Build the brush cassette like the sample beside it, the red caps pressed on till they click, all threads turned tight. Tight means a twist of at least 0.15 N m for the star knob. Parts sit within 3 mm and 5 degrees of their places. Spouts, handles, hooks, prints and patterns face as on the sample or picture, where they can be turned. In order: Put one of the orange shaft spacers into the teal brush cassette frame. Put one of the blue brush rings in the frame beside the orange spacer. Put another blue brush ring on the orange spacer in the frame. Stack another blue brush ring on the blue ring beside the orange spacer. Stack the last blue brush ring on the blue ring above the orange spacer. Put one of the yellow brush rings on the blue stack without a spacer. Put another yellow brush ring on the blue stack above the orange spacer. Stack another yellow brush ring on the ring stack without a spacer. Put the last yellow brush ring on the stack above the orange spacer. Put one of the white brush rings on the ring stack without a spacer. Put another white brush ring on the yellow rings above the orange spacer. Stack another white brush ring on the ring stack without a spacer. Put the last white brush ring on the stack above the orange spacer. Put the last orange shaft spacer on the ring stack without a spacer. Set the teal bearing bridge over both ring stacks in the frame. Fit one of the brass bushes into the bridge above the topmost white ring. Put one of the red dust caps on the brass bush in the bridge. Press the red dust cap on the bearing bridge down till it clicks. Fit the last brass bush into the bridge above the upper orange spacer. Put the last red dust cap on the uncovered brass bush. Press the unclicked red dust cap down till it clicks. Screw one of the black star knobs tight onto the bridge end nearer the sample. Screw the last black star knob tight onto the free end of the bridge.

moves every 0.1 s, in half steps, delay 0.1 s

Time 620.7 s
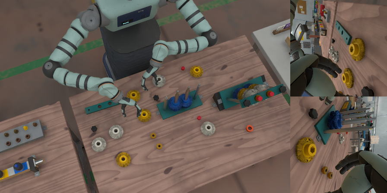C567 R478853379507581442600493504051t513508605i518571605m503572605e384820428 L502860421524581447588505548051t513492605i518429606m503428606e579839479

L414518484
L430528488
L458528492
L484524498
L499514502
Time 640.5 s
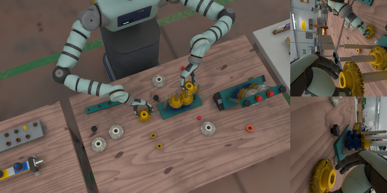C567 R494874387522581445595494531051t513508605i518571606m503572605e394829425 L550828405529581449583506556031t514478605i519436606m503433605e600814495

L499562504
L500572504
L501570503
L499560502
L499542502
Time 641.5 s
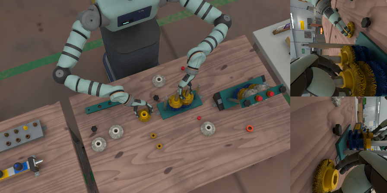C567 R494875387522581445595494531051t513508605i518571606m503572605e394829425 L550853405529581449582506556031t514477605i519435606m503433605e599829498

Rt502515500i499490500
hold
hold
Rt501507499i500497499
Rt501509498i501494498
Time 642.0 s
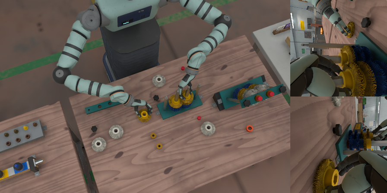C567 R494875387522581445595494531033t514519605i517564606m503567605e394829425 L550853405529581449582506556031t514477605i519435606m503433605e599829498

Rt501511497i501493498
Rt501513497
Rt501514497
Rt501515496
hold
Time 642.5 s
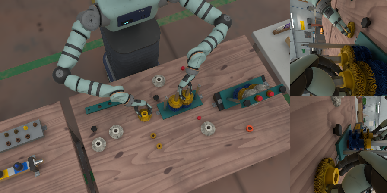C567 R494875387522581445595494531030t514523604i519566605m503567605e394829425 L550853405529581449582506556031t514477605i519435606m503433605e599829498

hold
R499484502 L499494502t500500499i500506499
R501466503501502498500 L499492502t501500500i500501500
R503440508501504498500 L501488503t500501500i500499500m500499500
R506418511500506500500 L500484504i500498500m500498500
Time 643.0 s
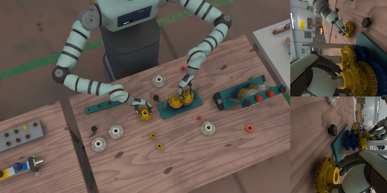C567 R494870387523581446595493530030t514525604i519567605m503567605e393828425 L550852405529581449582506556033t514480605i519435606m503433605e599828498

R511402515500508500500 L495480513t500501500i500498500m500497500
R516396519500508500500 L488478525t500502500i500497500m500496500
R522396519500508500500 L476476544t500512499i499493499m500491500
R527396519500508500500 L467474558500502500500t499512499i499495499
R531398519500506500500 L467478556500512500500i499498499m500496500
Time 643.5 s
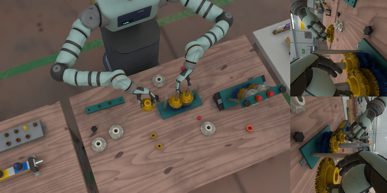C567 R498844391518581444597494522030t514525604i519567605m503567605e395815421 L546847412529581448583506556046t514486605i519429605m503425605e601826500

R537400516500504500500 L470484550500524500500i499501500m500501500
R546406514500504500500 L467498545502532501500m500503500
R560416517 L463510541502536501500m500504500
R577442517500502500500 L460520536500536500500m500504500
R592470518 L459526533500536500500
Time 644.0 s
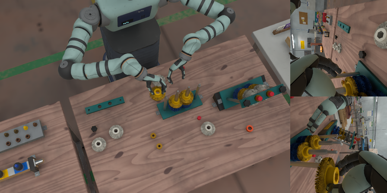C567 R512819395516581444598494519030t514525604i519567605m503567605e409802417 L536847425515581443594506533052t513492604i518429605m503426605e604824505

R593496519 L458528531502536501500
R583510517 L458530531502534501500
R558514512 L456528530500534500500
R533512509 L456528530500536500500e488532493
R513506505 L456530530500536500500
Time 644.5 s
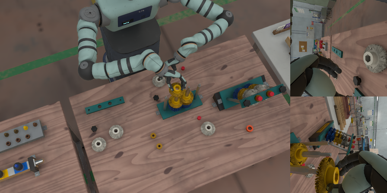C567 R533820399515581444598494518029t514525604i519567605m503567605e432800415 L524856433495581441600506500051t513492604i517429605m503428605e603829505

L459532527500534500500
L470536521500532500500
L482540512500530500500
R499498502 L491532507500522500500
L497518503500512500500
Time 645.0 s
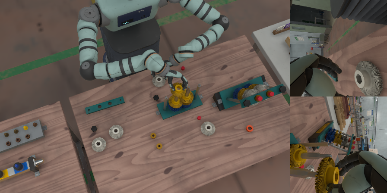C567 R534821399516581443598494518029t514525604i519567605m503567605e433801415 L516866438478581445595506470051t513492604i517429605m503428605e599837504

L499506502500506500500
hold
L497498501
hold
hold
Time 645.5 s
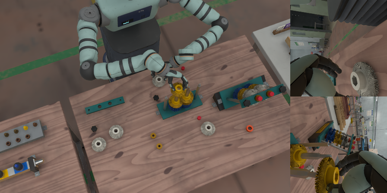C567 R534821399516581443598494518029t514525604i519567605m503567605e433801415 L516868438475581446594506466051t513492604i517429605m503428605e598839503

hold
R497496501
R496496500
hold
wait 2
R497508503500504500500 L498512499
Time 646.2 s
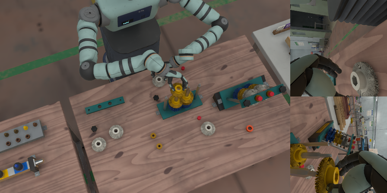C567 R534821399516581443598494518029t514525604i519567605m503567605e433801415 L516868438475581446594506466051t513492604i517429605m503428605e598839503

R497522503500508500500 L498524499501500498500
R497542501 L499528502
R497558501 L499526502
R497564501e496536499 L497516501500498500500
R499564502
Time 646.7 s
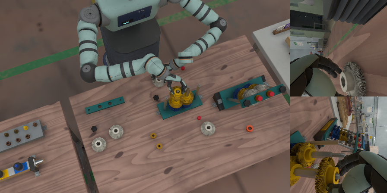C567 R534832399514581443599494515029t514525604i519567605m503567605e433806415 L516875438476581447594506467051t513492604i517429605m503428605e597842504

R497568501
R497570501
R497552503
R497530503
R497512501
